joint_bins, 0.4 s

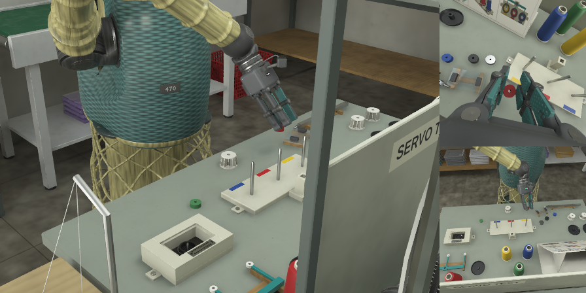R joints 130 8 69 133 66 53 102, 485 214 111, 49 37 -79, 60 -80 0, 24. Torso joints 468. Camera 1599 -402 675, -83 33 -45, 36 93 1

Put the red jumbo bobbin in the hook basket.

131 150 119 140 126 126 122 0 128
